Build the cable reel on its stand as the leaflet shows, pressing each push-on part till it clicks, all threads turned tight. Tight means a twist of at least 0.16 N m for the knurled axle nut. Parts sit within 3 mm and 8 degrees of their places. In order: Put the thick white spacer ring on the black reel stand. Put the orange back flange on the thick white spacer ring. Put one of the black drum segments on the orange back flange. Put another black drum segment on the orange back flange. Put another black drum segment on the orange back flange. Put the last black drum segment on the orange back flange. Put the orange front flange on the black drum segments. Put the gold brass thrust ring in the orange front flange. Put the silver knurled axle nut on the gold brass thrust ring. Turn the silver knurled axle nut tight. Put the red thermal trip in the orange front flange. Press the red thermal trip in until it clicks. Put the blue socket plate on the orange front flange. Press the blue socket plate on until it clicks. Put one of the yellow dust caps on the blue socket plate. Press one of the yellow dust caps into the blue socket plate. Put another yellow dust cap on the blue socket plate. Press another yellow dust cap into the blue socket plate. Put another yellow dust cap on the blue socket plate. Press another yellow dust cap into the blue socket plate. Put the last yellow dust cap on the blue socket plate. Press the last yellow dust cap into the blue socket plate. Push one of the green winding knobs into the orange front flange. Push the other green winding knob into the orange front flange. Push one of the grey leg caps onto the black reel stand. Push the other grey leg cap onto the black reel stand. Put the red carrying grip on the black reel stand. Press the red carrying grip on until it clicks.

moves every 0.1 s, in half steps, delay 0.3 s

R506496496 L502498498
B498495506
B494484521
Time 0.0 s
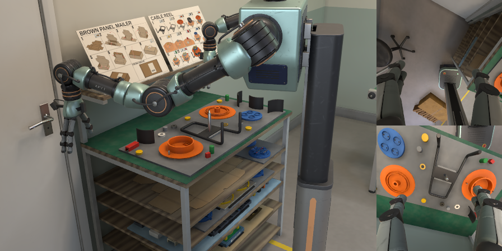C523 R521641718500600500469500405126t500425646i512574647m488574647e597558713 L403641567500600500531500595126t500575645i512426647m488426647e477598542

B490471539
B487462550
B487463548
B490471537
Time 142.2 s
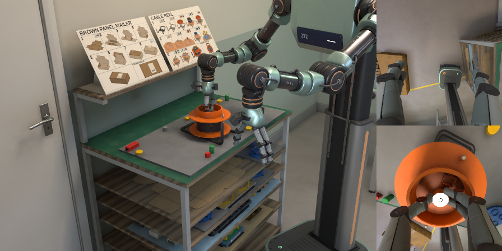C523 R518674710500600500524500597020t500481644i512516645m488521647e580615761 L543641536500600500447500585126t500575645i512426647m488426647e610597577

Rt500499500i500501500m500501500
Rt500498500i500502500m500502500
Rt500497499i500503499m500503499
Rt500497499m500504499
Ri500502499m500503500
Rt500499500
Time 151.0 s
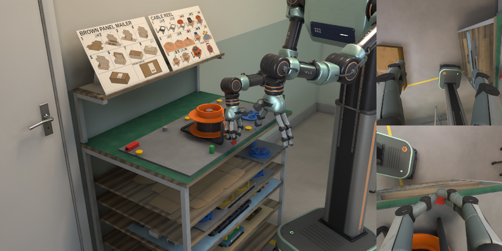C523 R545690664506597478433488427005t500488645i512503643m488517647e609630721 L565641564500600500448500585126t500575645i512426647m488426647e632598606

hold
R504472528500496502500
R505442556498490502500
R499420574498486502500
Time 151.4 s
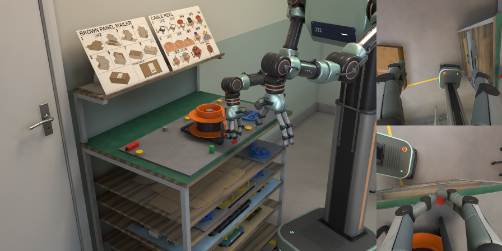C523 R546690664507597478433488427005t500488645i512503643m488517647e609630721 L565641565500600500448500585126t500575645i512426647m488426647e632597606

R487412576498484502500
R465410566500484502500
R447412555500484502500
R431422555498482504500
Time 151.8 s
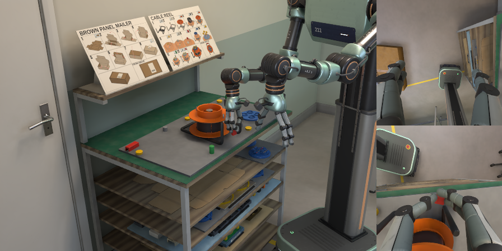C523 R546680674506597478438487423005t500488645i512503643m488517647e609632729 L565641565500600500448500585126t500575645i512426647m488426647e632598606

R425436567498482504500
R429462583498482502500
R435482597498482502500
R441498599498484504500
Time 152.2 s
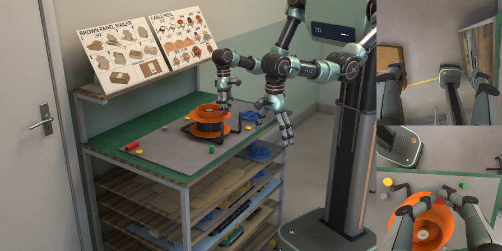C523 R535662687506597478448484416005t500488645i512503643m488517647e596629740 L565641565500600500448500585126t500575645i512426647m488426647e632597606

R445510595498484504500
R459530569498488504500
R475544542500492502500
R490532520
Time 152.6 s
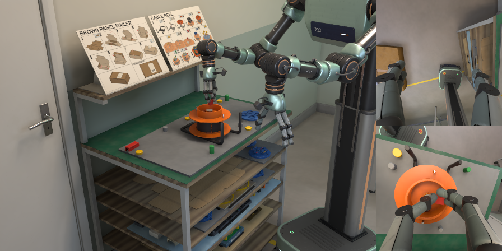C523 R521658705508597477459482410005t500488645i512503643m488517647e584621756 L565641565500600500448500585126t500575645i512426647m488426647e632598606

R500510504500498502500
hold
hold
hold
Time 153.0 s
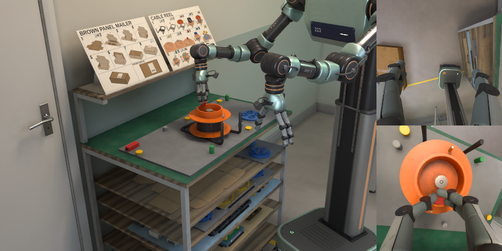C523 R514665716509597477466481408005t500488645i512503643m488517647e581618762 L565641565500600500448500585126t500575645i512426647m488426647e632598606

hold
R502498500
hold
hold
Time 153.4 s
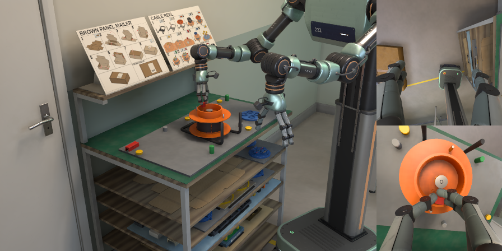C523 R514665716508597477466481408005t500488645i512503643m488517647e582618763 L565641565500600500448500585126t500575645i512426647m488426647e632598606

hold
R504496500
hold
R504496500
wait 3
R504514504500502500500
R506532506500504500500
R506534504500504500500
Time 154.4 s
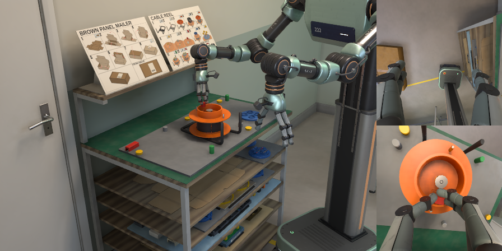C523 R514665716508597477466481408005t500488645i512503643m488517647e582618763 L565641565500600500448500585126t500575645i512426647m488426647e632598606

R504522500
R502510500
R502502500
hold
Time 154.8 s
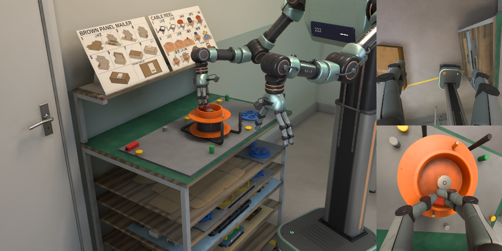C523 R514670717507597477464481409005t500488645i512503643m488517647e583619763 L565641565500600500448500585126t500575645i512426647m488426647e632598606

Rt500504499i500503501m500487495
Rt500502500i500505502m500490497
hold
Rt500504498m500490496
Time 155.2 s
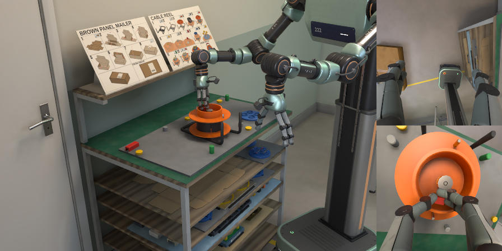C523 R514672717507597477464481409005t500488645i512503643m488517647e583619762 L565641565500600500448500585126t500575645i512426647m488426647e632598606

Rt500505498i500500499m500489496
Rt500503499i500499500m500495498
Rt500500501i500499500m500500501
Rt500498500i500502500m500502500
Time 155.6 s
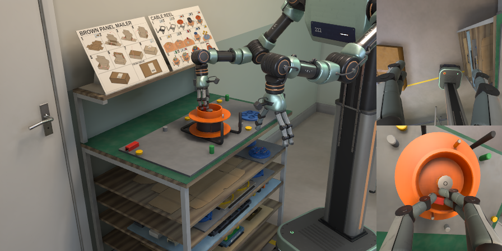C523 R514672716507597477464481409008t500486646i512507645m488516647e583619762 L565641565500600500448500585126t500575645i512426647m488426647e632598606

Rt500497500i500504500m500502499
R502498500t500496500m500502499
hold
R502498502t500496500m500501500
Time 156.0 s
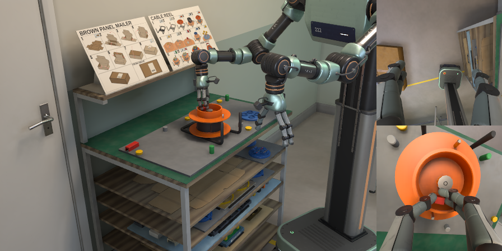C523 R514672717507597477464481409009t500486646i512507644m488518648e583619762 L565641565500600500448500585126t500575645i512426647m488426647e632598606

Rm500498500
Rt500496501
R502498502t500496501
R502496502t500492501i500506501m500501500
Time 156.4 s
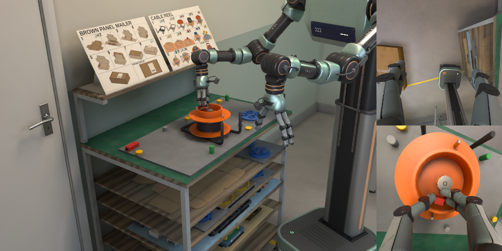C523 R514672716507597477464481409014t500484645i512510644m488520647e583619762 L565641565500600500448500585126t500575645i512426647m488426647e632598606

R502494500i500507502
R502490500t500493501i500507502m500501500
R502482502t500494501
R502482502
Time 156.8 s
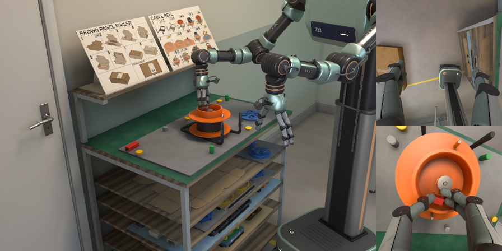C523 R514671716507597477464481409015t500482645i512511645m488518647e583619762 L565641565500600500448500585126t500575645i512426647m488426647e632598606

R502488500t500498500
Ri500501500
Rt500501500
Rt500502500
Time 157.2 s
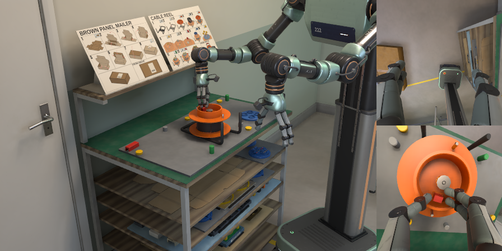C523 R514669716507597477464481409025t500476646i512518647m488519647e583619763 L565641565500600500448500585126t500575645i512426647m488426647e632598606

Rt500503500
Rt500503500
R502498500502490502500t500506500i500495500m500494500
R502498500508472504500t500506500
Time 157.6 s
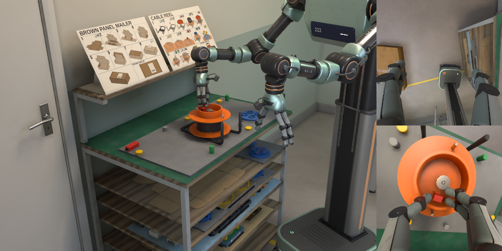C523 R514669716507597477464481409025t500477646i512519647m488519647e583618763 L565641565500600500448500585126t500575645i512426647m488426647e632598606

R500498500512458504500t500506500i500495500m500494500
R500498500512452506500t500506500i500495500m500494500
R500498500510452508500t500506500i500495500m500494500
R500498502510454508500t500506500i500495500m500494500
